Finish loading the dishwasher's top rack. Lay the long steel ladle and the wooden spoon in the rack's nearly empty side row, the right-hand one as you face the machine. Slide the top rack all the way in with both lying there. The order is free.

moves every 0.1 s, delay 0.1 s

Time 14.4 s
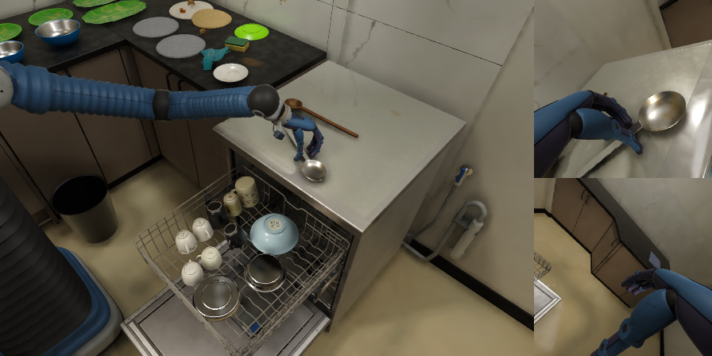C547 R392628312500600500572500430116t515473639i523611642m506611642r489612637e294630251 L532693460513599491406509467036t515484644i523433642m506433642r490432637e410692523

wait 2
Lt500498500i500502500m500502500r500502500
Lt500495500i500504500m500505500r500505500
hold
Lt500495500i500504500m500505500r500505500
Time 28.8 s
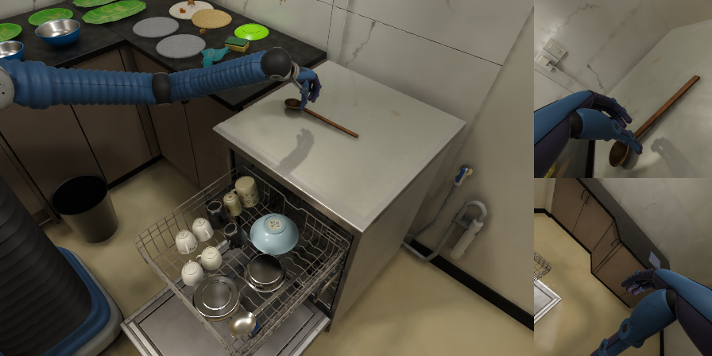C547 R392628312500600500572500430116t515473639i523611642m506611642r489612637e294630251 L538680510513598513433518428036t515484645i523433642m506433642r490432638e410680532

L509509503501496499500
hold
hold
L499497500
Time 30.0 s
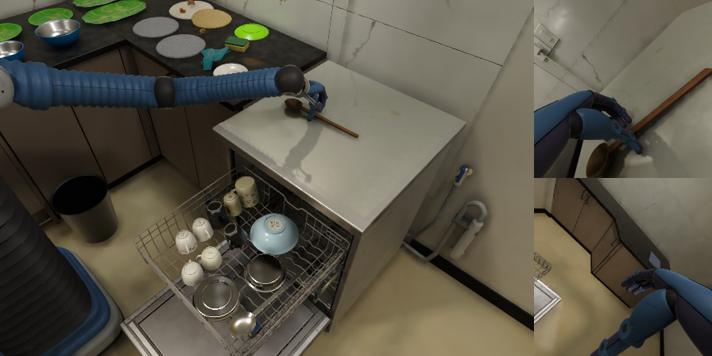C547 R392628312500600500572500430116t515473639i523611642m506611642r489612637e294630251 L545692512512598514439519423036t515484645i523433642m506433642r490432638e412682528

hold
Lt500501499
hold
hold
hold
L498498500t500502500
Lt500503500
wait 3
Lt500497500i500503500m500504500r500504499
L498499500t500496500i500505500m500505500r500506499
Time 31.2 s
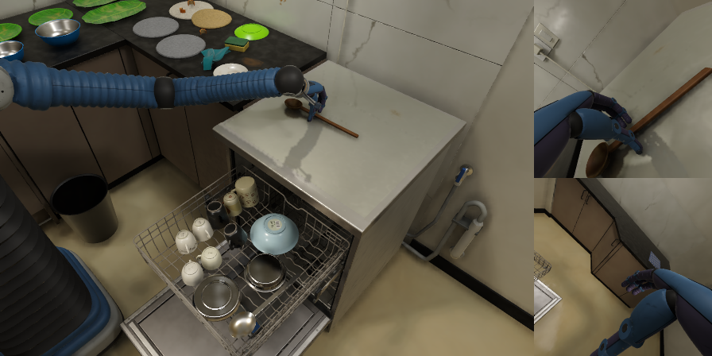C547 R392628312500600500572500430116t515473639i523611642m506611642r489612637e294630251 L545693512512598514439519423036t515484645i523433642m506433642r490432638e412682528

Lt500496500i500505500m500505500
Lt500495500i500505500m500505500r500505500
Lt500495500i500505500m500505500r500504500
Lt500495500i500505500m500505500r500504500
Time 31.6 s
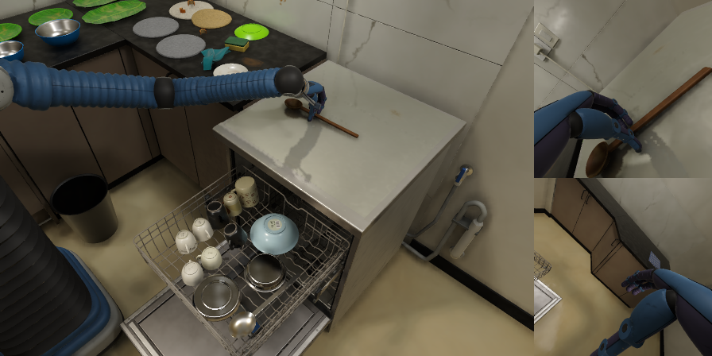C547 R392628312500600500572500430116t515473639i523611642m506611642r489612637e294630251 L544693512512598514439519423027t515481644i523439642m506439642r490439637e412682528

Lt500495500i500505500m500505500r500504500
Lt500495500i500505500m500505500r500504500
Lt500495500i500505500m500505500r500504500
Lt500499500i500505500m500502500r500504500
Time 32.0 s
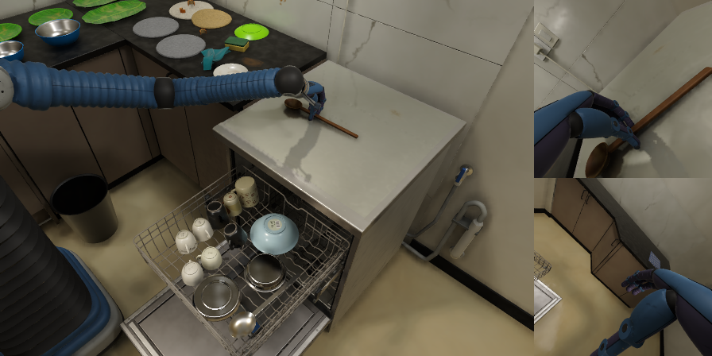C547 R392628312500600500572500430116t515473639i523611642m506611642r489612637e294630251 L544693512512598514439519423015t515476644i523445642m506445642r490444637e412682528

Lt500497500i500501499m500501499r500506500
Lt501490500i499504498m500502498r500501500
Lt501483500i499506497m500504498r500502499
Lt501482499i498508496r500502499
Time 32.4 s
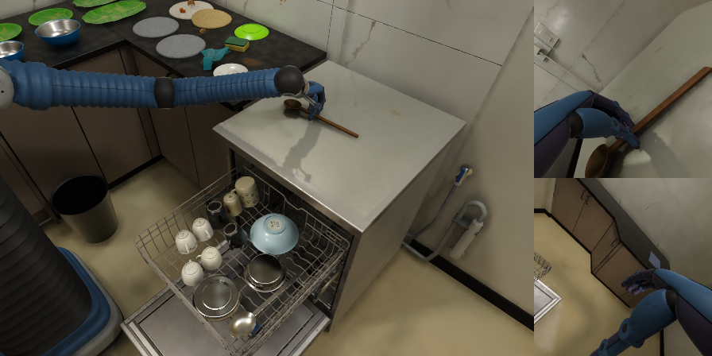C547 R392628312500600500572500430116t515473639i523611642m506611642r489612637e294630251 L544693512512598514439519423013t515475644i523447642m506447642r490448638e412682528

Li498510496m500505498
L499498501
L499499501r500504498
hold
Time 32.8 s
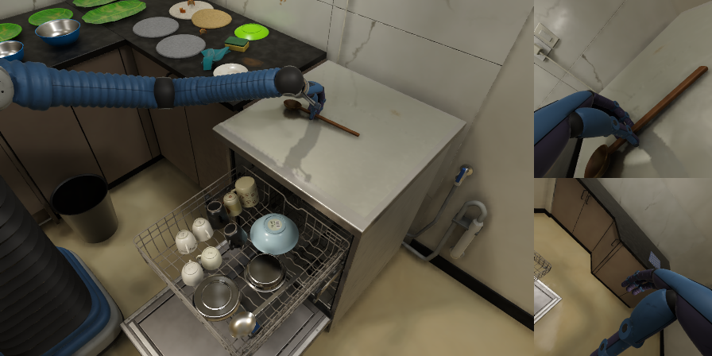C547 R392628312500600500572500430116t515473639i523611642m506611642r489612637e294630251 L545693512512598514439519423011t515472644i523446642m506447642r490447638e412682528

hold
hold
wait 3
L498500500
hold
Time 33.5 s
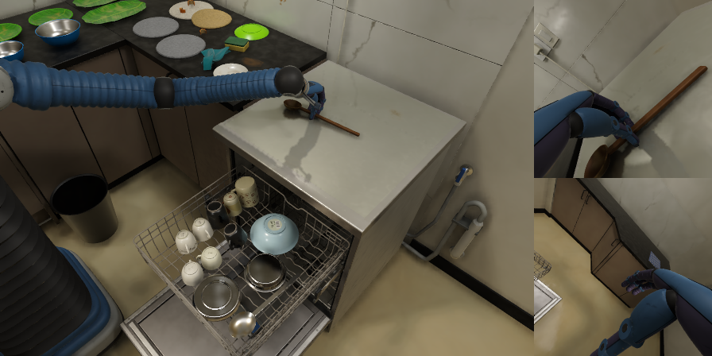C547 R392628312500600500572500430116t515473639i523611642m506611642r489612637e294630251 L545693513513598514439519423010t515472644i523447642m506447642r489447638e412682528

hold
L499497500
L498492500
L497486500
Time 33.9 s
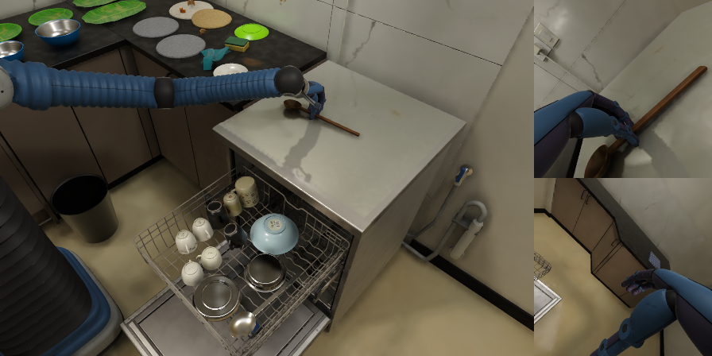C547 R392628312500600500572500430116t515473639i523611642m506611642r489612637e294630251 L545693513512598514439519423010t515472644i523446642m506447642r489447637e412682528

L496480500
L493476499e503490503
L490474497
L488474497
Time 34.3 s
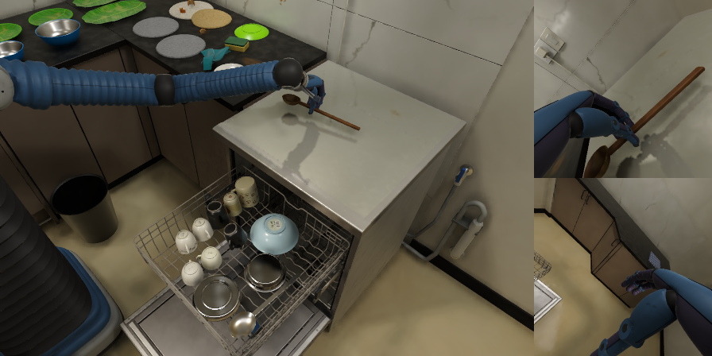C547 R392628312500600500572500430116t515473639i523611642m506611642r489612637e294630251 L543685512513598514439519423010t515472644i523446642m506447642r489447637e412680529

L488477497
L491483498t499485499
L495491499
hold
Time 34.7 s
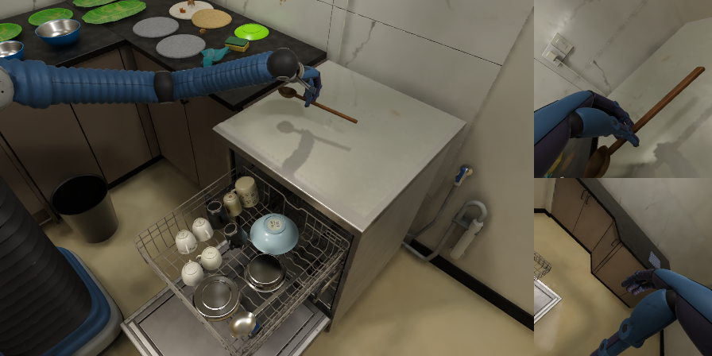C547 R392628312500600500572500430116t515473639i523611642m506611642r489612637e294630251 L539678511513598514439519423010t515472644i523446642m506447642r489447637e412678531

L498497500
hold
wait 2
L496497486500504499500
L493497471500508499500
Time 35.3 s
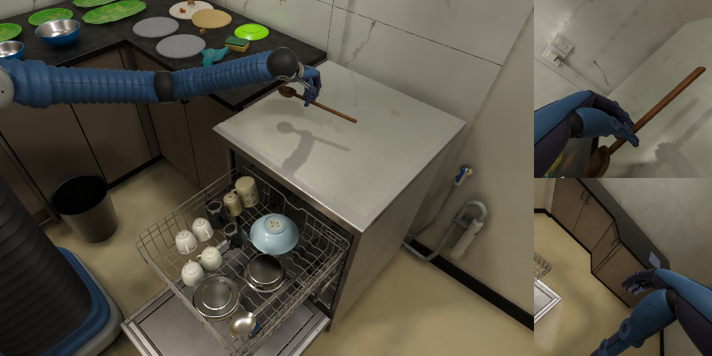C547 R392628312500600500572500430116t515473639i523611642m506611642r489612637e294630251 L539678511513598514439519423010t515472644i523446642m506447642r489447637e412678531

L490497459500511499500e500506496
L489496453500512498500e501506495
L488497448500513498500e501508493
L488497444500515498500e503507491
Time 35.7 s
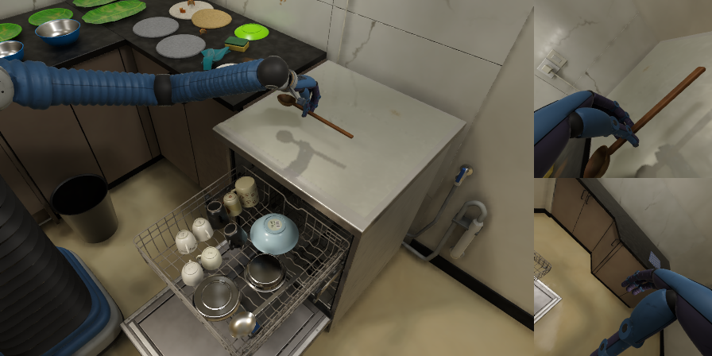C547 R392628312500600500572500430116t515473639i523611642m506611642r489612637e294630251 L536677493517598513428521434010t515472644i523446642m506447642r489447637e412680530

L487497443500515498500e504506491
L487497443500515498500e505506489
L487497443499516498500e506506488
L488495443499516498500
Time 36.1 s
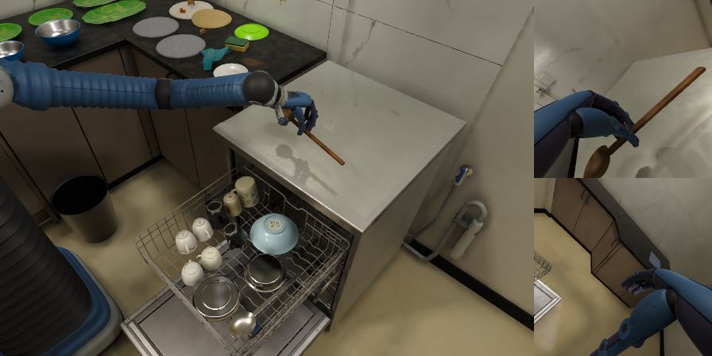C547 R392628312500600500572500430116t515473639i523611642m506611642r489612637e294630251 L531677469522597509416524451010t515472644i523446642m506447642r489447637e413682527

L488496443500515498500
L488496443500515498500
L488497443499516498500
L487497443499516498500e509506481
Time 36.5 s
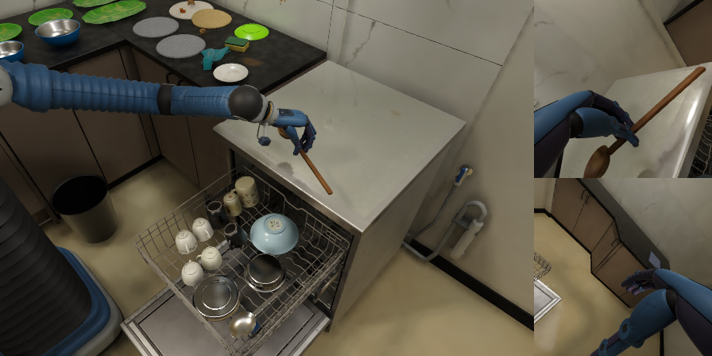C547 R392628312500600500572500430116t515473639i523611642m506611642r489612637e294630251 L527676445526596504408526471010t515472644i523446642m506447642r489447637e416684521

L487497443499515498500
L487496443500515498500
L488497443500516498500
L489497443499516498500
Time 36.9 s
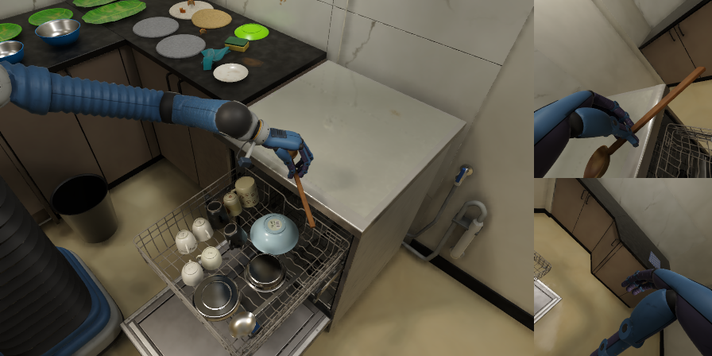C547 R392628312500600500572500430116t515473639i523611642m506611642r489612637e294630251 L522676421529596499404528492010t515472644i523446642m506447642r489447637e420686513

L488499444499516498500
L488503445499517498500e506509475
L489514450500518498500e501510483
L491527457500519497500m499504499
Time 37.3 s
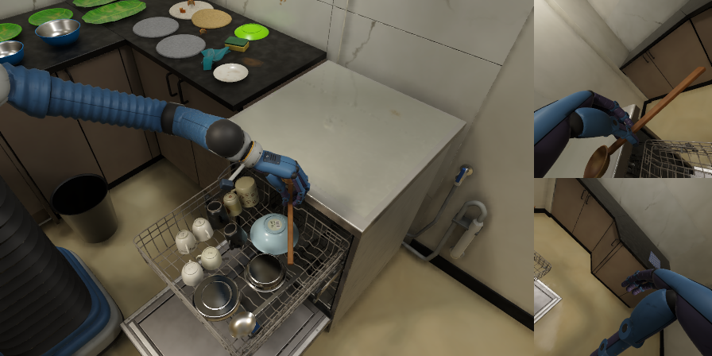C547 R392628312500600500572500430116t515473639i523611642m506611642r489612637e294630251 L517677398530595492406531514010t515472644i523446642m506447642r489447637e423690502

L494541470499519497500
L497551483499519498500
L499556494499518498500
L500557499500516498500
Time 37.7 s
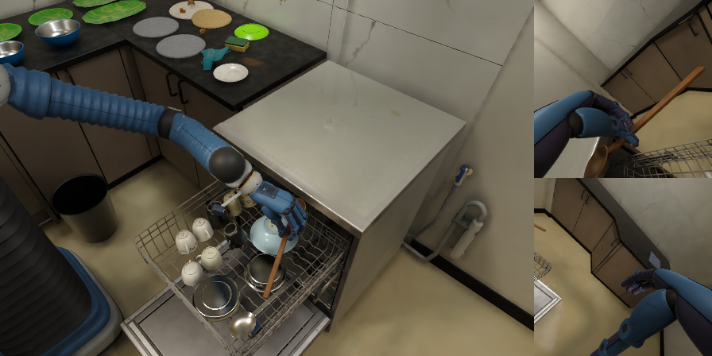C547 R392628312500600500572500430116t515473639i523611642m506611642r489612637e294629251 L515696386530594484414534539010t514472644i523446642m505447643r489447637e420695502

L500558502500515498500
L500558502499515498500e489503516
L500558501499515498500
L501558501500515498500
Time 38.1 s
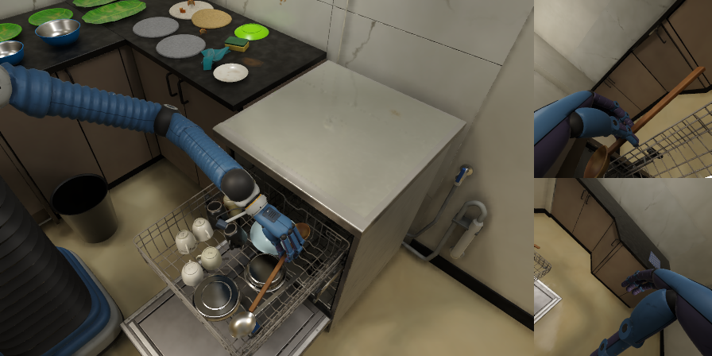C547 R392628312500600500572500430116t515473639i523611642m506611642r489612637e294629251 L516720385528593477426536557010t514472644i523446642m505447643r489447637e414698509

L501557501500512498500
L502556503500509499500
L507554508
L515550515
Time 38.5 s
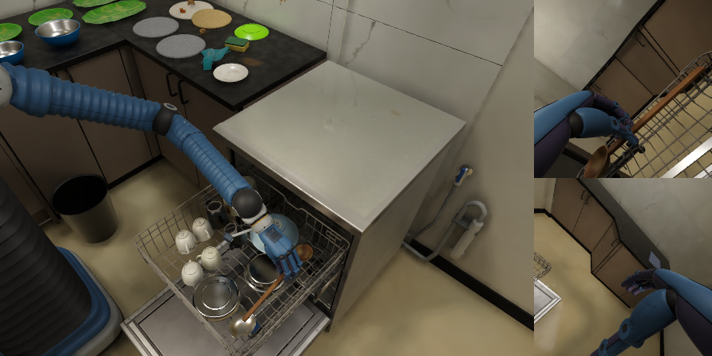C547 R392628312500600500572500430116t515473639i523611642m506611642r489612637e294630251 L516745385526593474437537568010t514472644i523446642m505447643r489447637e412698512

L520543520
L522535523
L518528519
L511526513500500499500
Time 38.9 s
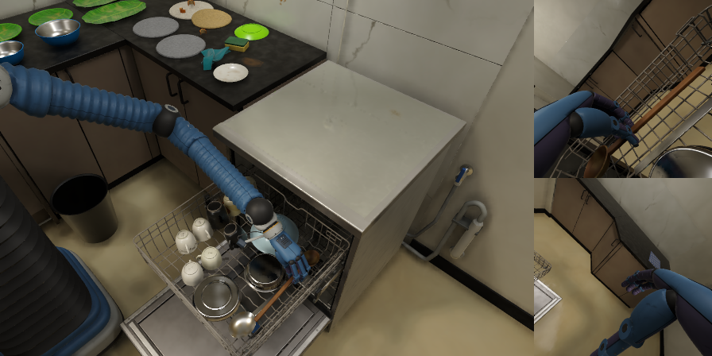C547 R392628312500600500572500430116t515473639i523611642m506611642r489612637e294629251 L525763393525593473437537568010t514472644i523446642m505447643r489447637e413698510

L504521506
L501515502
L499506500
L499501500
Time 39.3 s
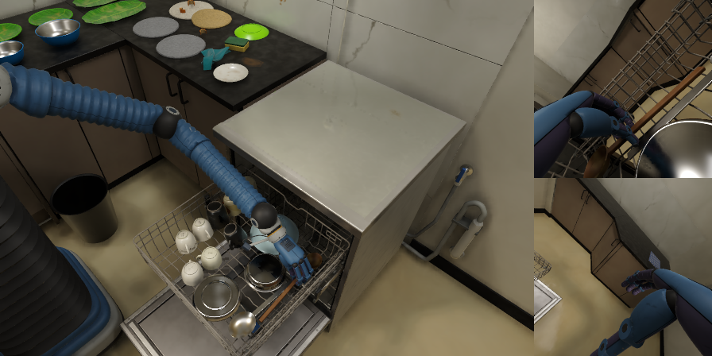C547 R392628312500600500572500430116t515473639i523611642m506611642r489612637e294630251 L528772396526593473437537568010t514472644i523446642m505447643r489447637e414699508

Lr501504498
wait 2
Lt500492500i499505498m500502499r500502499
Lt499500500i500501500m500501500r499500500
Lt500501500i500499500m500499500r500499500
Lt500501500r500499500
Lt500501500i500499499m500499499r500499500
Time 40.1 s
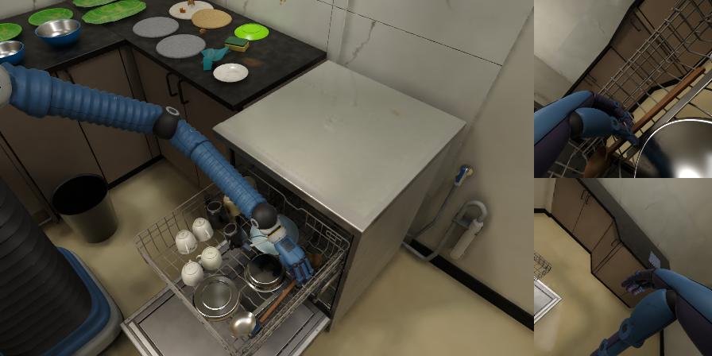C547 R392628312500600500572500430116t515473639i523611642m506611642r489612637e294630251 L528772396526593473437537568012t514473644i523445643m505446643r489446638e414699508

L498497500t500502500m500499499r500499500
L497490500t500506500i500495499m500495499r500495499
L496480499t500507500i500494500m500493500r500494499
L493469497t500505500i500496500m500495500r500495500
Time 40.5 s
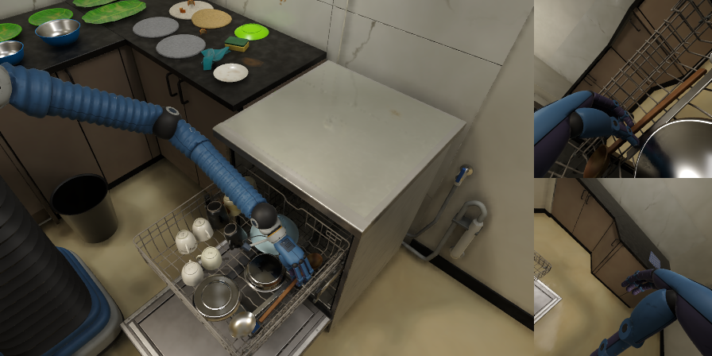C547 R392628312500600500572500430116t515473639i523611642m506611642r489612637e294630251 L527771396526593473437537568017t514475644i523443642m505444642r490444638e414699508

L488463493t500501500
L479461486t500499500i500501500
L470461478m501501500
L461466472500497500500
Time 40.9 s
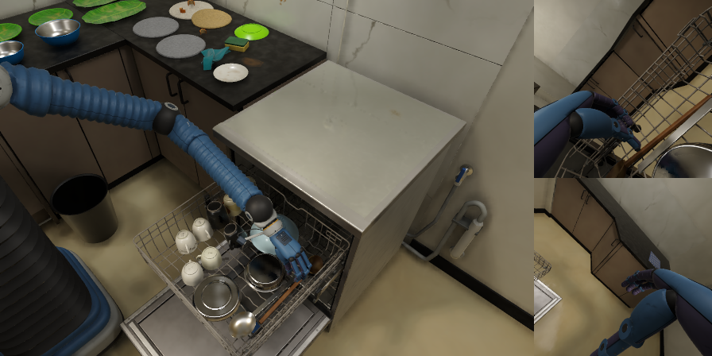C547 R392628312500600500572500430116t515473639i523611642m506611642r489612637e294630251 L523758393526593473437537568025t514479644i523439642m505439642r490439637e412698512

L457472470500493500500t500499500
L453480469499489500500
L452485468499486499500
L450489468500484499500
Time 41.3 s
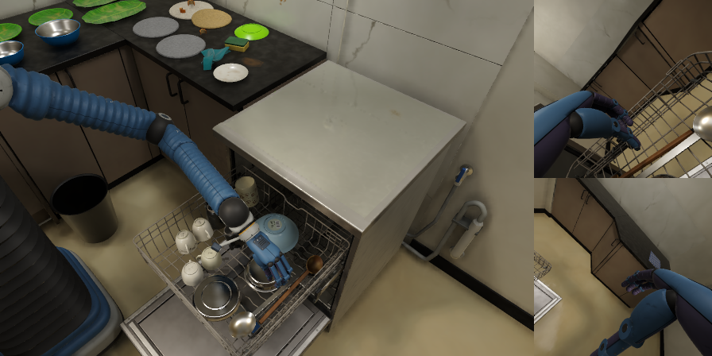C547 R392628312500600500572500430116t515473639i523611642m506611642r489612637e294630251 L506746381528593475431538562023t515478644i523439642m506440642r490439637e403710509

L450490468501483499500
L450490467500483499500
L450490466500484499500
L450490466500484499500e467534447
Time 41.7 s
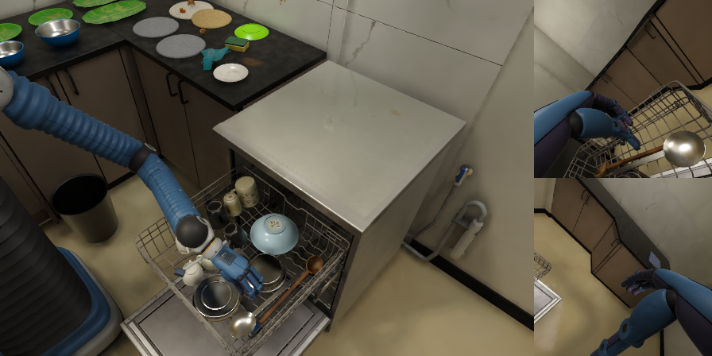C547 R392628312500600500572500430116t515473639i523611642m506611642r489612637e295629251 L486743369534592482419539544023t515478644i523439642m506440642r490439637e387732492

L450490466501484499500e468528446
L449491466501484499500e468525444
L449490465501484499500e468521442
L449493466501483499500e468518442
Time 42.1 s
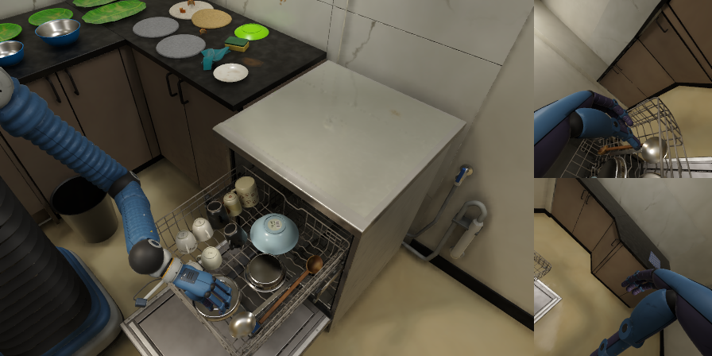C547 R392628312500600500572500430116t515473639i523611642m506611642r489612637e295629251 L466739356539592490411540524023t515478644i523439642m506440642r490439637e372744470

L450495467501483499500e471512446
L452507474501482499500e483506463
L457520483501481499500e496501480
L468535496500482499500e498501495
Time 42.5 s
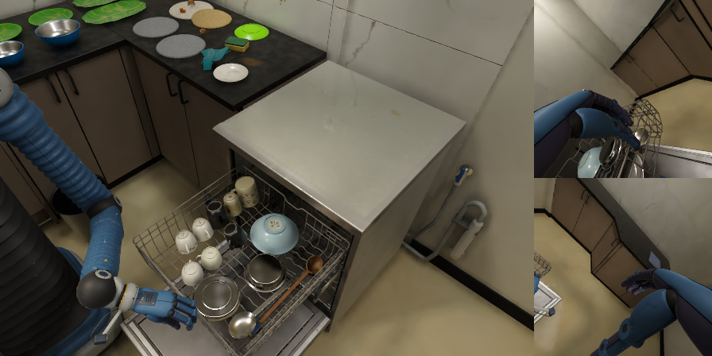C547 R391628312500600500572500430116t515473639i523611642m506611642r489612637e295629252 L446738345541591500409541501023t515478644i523439642m506440642r490439637e361750451

L479544506500484499500e489504500
L490541515501487500500e484505503
L500531518501490500500e488504505
L508517518e496501509
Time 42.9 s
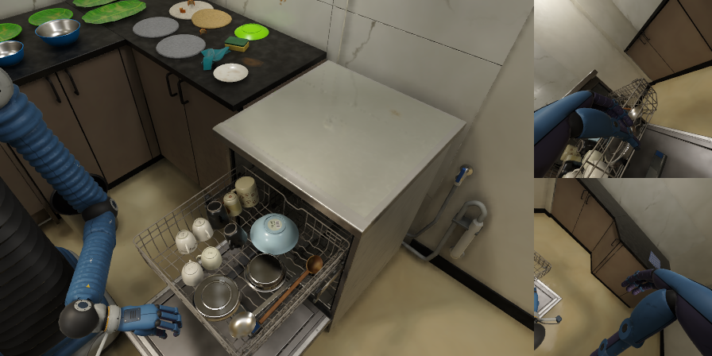C547 R391628312500600500572500430116t515473639i523611642m506611642r489612637e295629252 L436754347541591509412542479023t515478644i523439642m506440642r490439637e357751451

L510507516e502499510
L507500510
hold
hold
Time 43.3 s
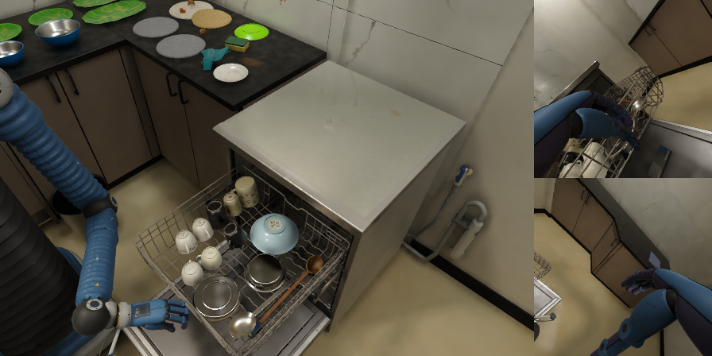C547 R391628312500600500572500430116t515473639i523611642m506611642r489612637e295629252 L440759353541590511413543476023t515478644i523439642m506440642r490439637e356751455

hold
L500498501
L502498503
L503499504
L503499504
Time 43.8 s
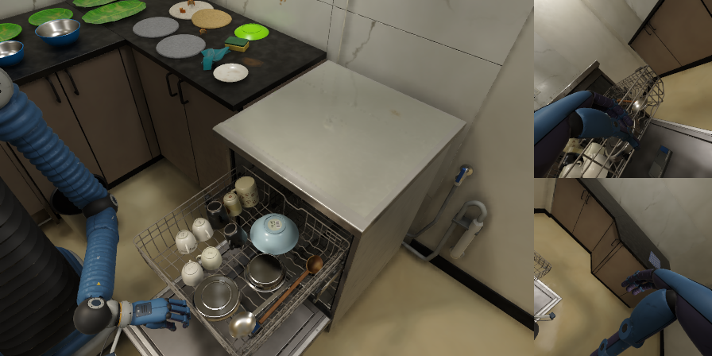C547 R391628312500600500572500430116t515473639i523611642m506611642r489612637e295629252 L441759354541590512413543476023t515478644i523439642m506440642r490439637e356751455

L503498504
L504498505
L504498505
L503498505
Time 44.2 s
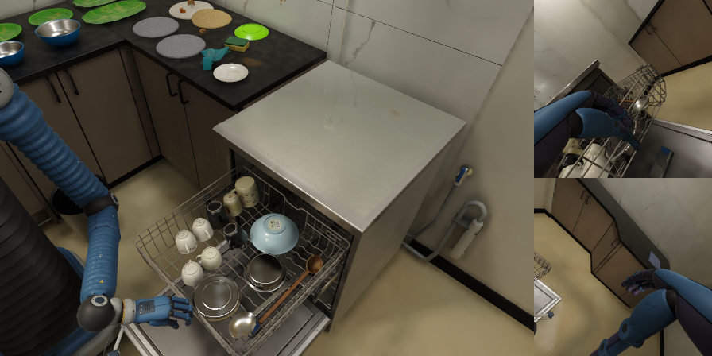C547 R391628312500600500572500430116t515473639i523611642m506611642r489612637e295629252 L442759355541591512413543476023t515478644i523439642m506440642r490440637e357751456

L504499505
L504499505r499497501
L505499506
L506498507
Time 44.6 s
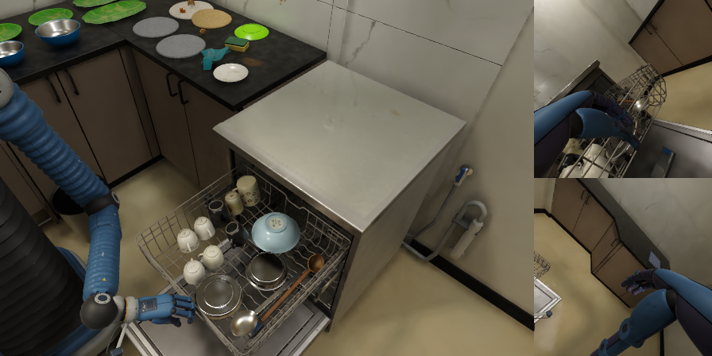C547 R391628312500600500572500430116t515473639i523611642m506611642r489612637e295629252 L444759357541590512413543476023t515478644i523439642m506440642r490440637e357751458

L507498508r499497501
L508498509
L510498512r499496501e507498509
L512499514e508497511
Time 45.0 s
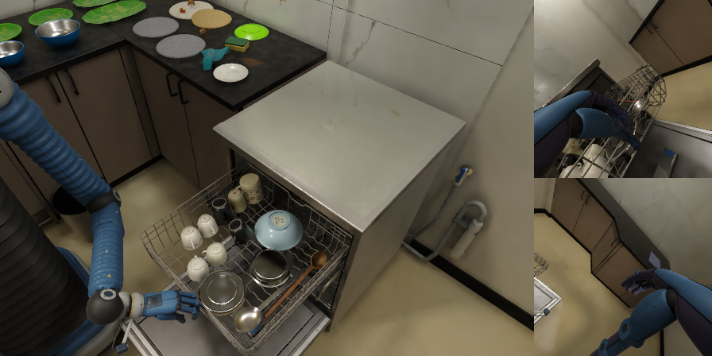C547 R391628312500600500572500430116t515473639i523611642m506611642r489612637e295629252 L447759360541590512413543476023t515478644i523439642m506440642r489440637e358751460

L514499516e507497511
L516498517e506497512
L517498520r500497500e507497514
L519498522e508496515
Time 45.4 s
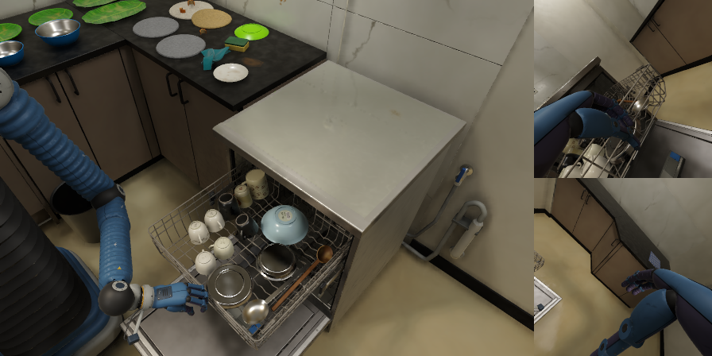C547 R391628312500600500572500430116t515473639i523611642m506611642r489612637e295629252 L453759366541590512413543476023t515478644i523439642m506440642r489439638e361750464

L522498524e509495517
L524498526e509494518
L526498529r500496501e510493519
L528498530e511493520
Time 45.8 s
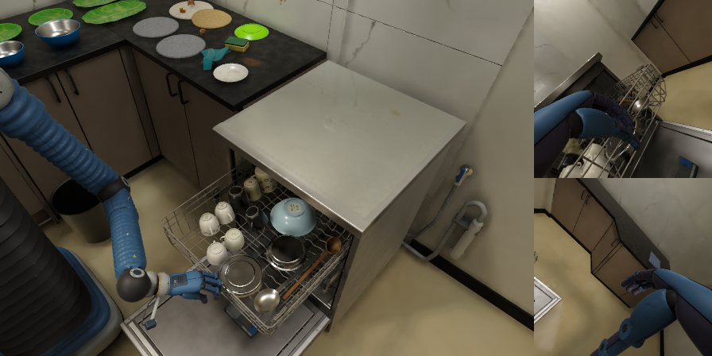C547 R392628312500600500572500430116t515473639i523611642m506611642r489612637e295629252 L462759376541590512413543476023t515478644i523439642m506440642r490439637e364748472

L529498531e511492520
L529498531r499496502e511492520
L528498531e511491520
L529498531e511491519
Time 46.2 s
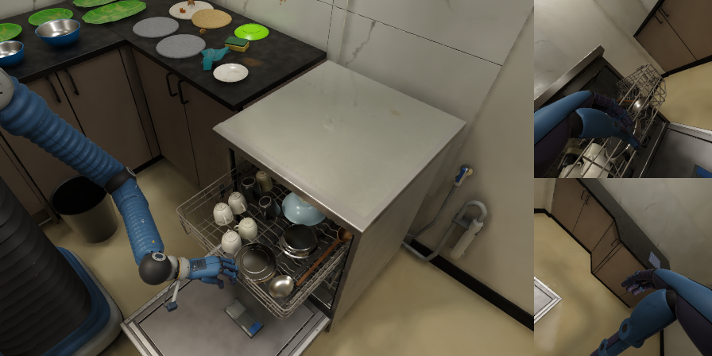C547 R392628312500600500572500430116t515473639i523611642m506611642r489612637e295629252 L473759388541590512413543476023t515478644i523439642m506440642r490439638e368745480

L529498531e511490518
L528498531e511490518
L528498531e511490517
L528498531e511490517
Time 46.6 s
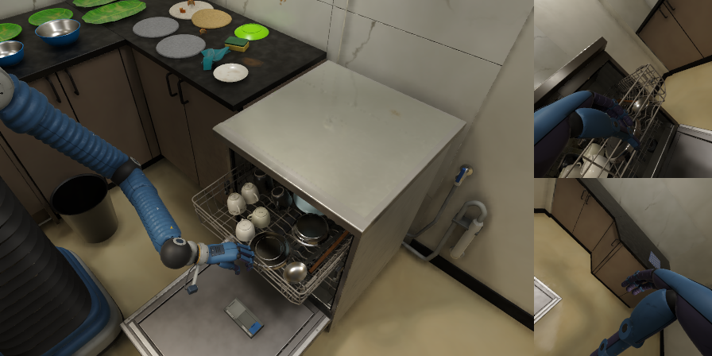C547 R392628312500600500572500430116t515473639i523611642m506611642r489612637e295629251 L485759400541591512413543476023t515478644i523439642m506440642r489438638e372741488

L529498531r500498500e510489516
L529497531e510489515
L529497531e510489514
L528498531e511489514
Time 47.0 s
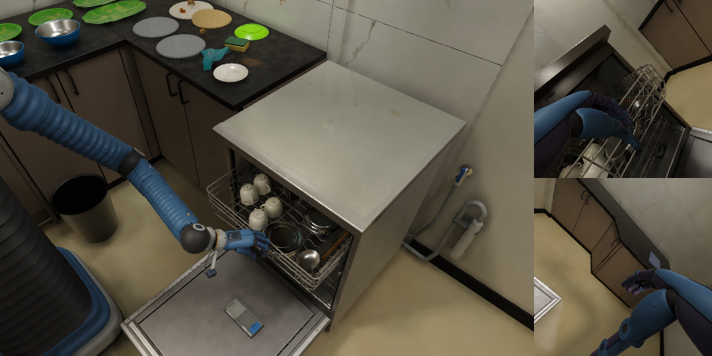C547 R392628312500600500572500430116t515473639i523611642m506611642r489612637e295629251 L497759412541590512413543476023t515478644i523439642m506440642r490439637e376736495

L528498531e511489513
L528498531e511489512
L528498530e511489511
L526497529e511489510
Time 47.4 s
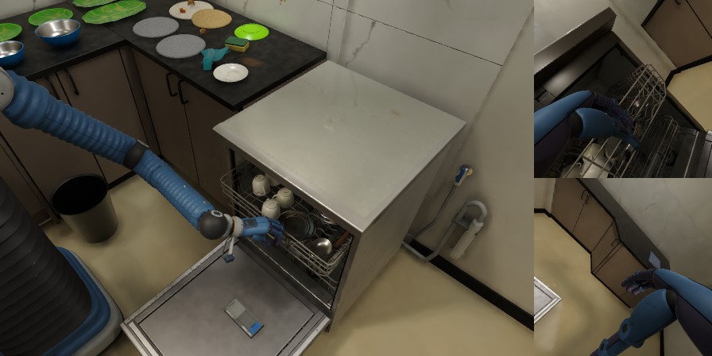C547 R392628312500600500572500430116t515473639i523611642m506611642r489612637e295630251 L509759424541590512413543476023t515478644i523439642m506440642r490439637e380732501

L524498527e510490508
L522498524e509491507
L519497521e508492505
L516497518e508493504
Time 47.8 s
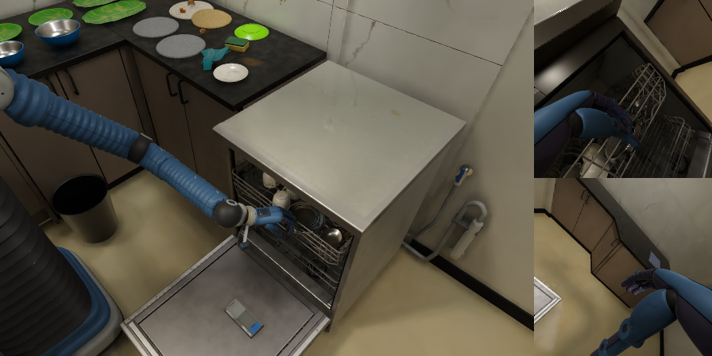C547 R392628312500600500572500430116t515473639i523611642m506611642r489612637e295629251 L519759434541590512413543476023t515478644i523439642m506440642r490439637e384728506

L513497515
L511498513
L508497510
L506497507
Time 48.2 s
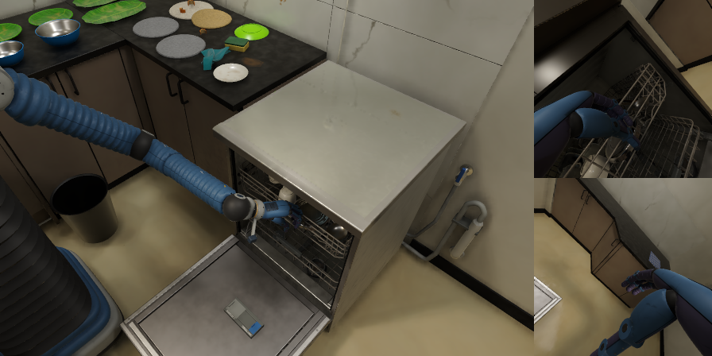C547 R392628312500600500572500430116t515473639i523611642m506611642r489612637e294630251 L524759440541590512413543476023t515478644i523439642m506440642r490438637e386725508

L503497504
hold
L499498501
hold
Lr499498501
L500498501
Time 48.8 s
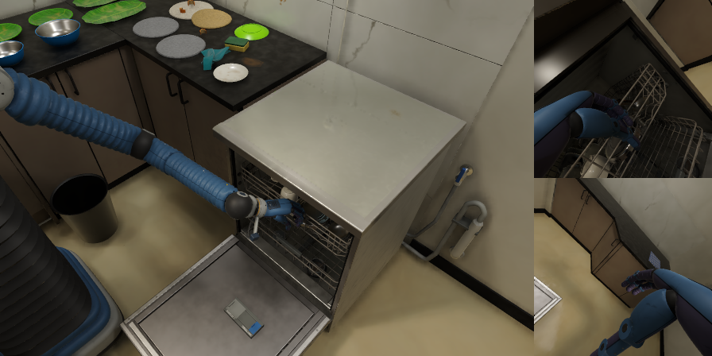C547 R392628312500600500572500430116t515473639i523611642m506611642r489612637e294630251 L526759441541590512413543476023t515478644i523439642m506440642r490438638e387725508

L501498503r499499501
L502498504
L503498504
L503498504
L503498504r500498500
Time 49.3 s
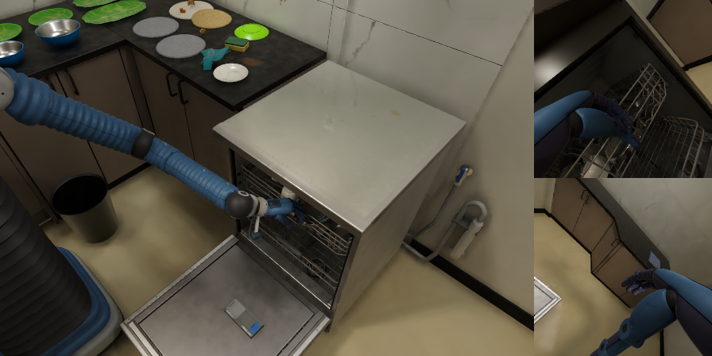C547 R392628312500600500572500430116t515473639i523611642m506611642r489612637e294630251 L527759442541590512413543476023t515478644i523439642m506440642r489439638e387724508

L503498504
L502498504
L503498505
L499498500500500500500r499494501
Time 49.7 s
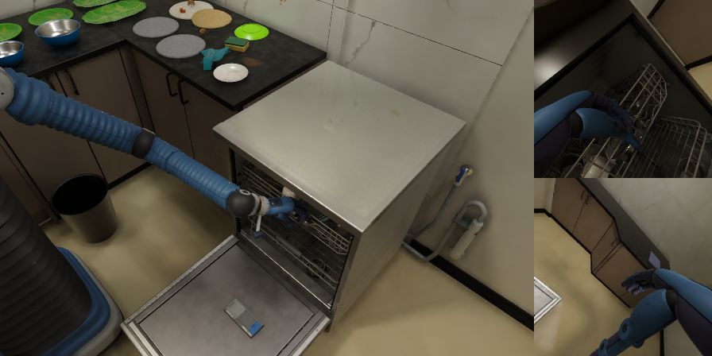C547 R391628312500600500572500430116t515473639i523611642m506611642r489612637e294630251 L528759443541590512413543476023t515478644i523439642m506440642r490442637e387724508

hold
Lr499492502
R498498500
Lr499493502
